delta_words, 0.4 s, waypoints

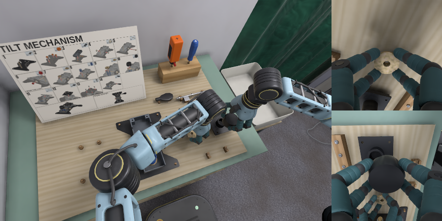R 308 570 285, 0 100 0, 34 0 -94, 35, tips 19 -27 130, 19 25 131, -19 26 131, -19 -27 131. L 172 637 253, 0 100 0, -64 0 77, 18, tips 19 17 130, 19 -17 130, -19 -17 130, -19 17 130. Base. Camera 692, 9 87 48, 99 -11 0

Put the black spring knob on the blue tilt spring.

R left 1 tipaway 0 close 14t500513497i501477492m501479494r501522493 L left 116 up 78 near 80 tipright 1 close 15t500496498i500509497m500507497r500492498 B500500500
